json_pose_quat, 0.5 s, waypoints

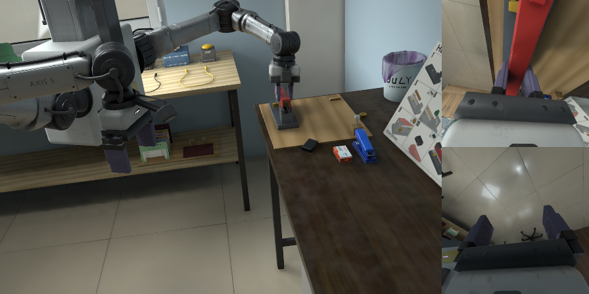R 379 -423 274, 0 0 -100, 0 -100 0, 94. L 503 313 93, -5 -16 -99, 93 34 -10, 26. Base. Camera 837 -1093 669, -34 82 -46, 94 32 -12
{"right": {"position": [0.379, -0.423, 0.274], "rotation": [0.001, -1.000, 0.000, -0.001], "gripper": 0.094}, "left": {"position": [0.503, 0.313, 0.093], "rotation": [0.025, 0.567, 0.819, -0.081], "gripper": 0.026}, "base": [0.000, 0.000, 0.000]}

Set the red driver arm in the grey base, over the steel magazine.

{"right": {"position": [0.380, -0.423, 0.275]}, "left": {"position": [0.503, 0.313, 0.090], "rotation": [0.022, 0.566, 0.822, -0.056], "gripper": 0.000}}
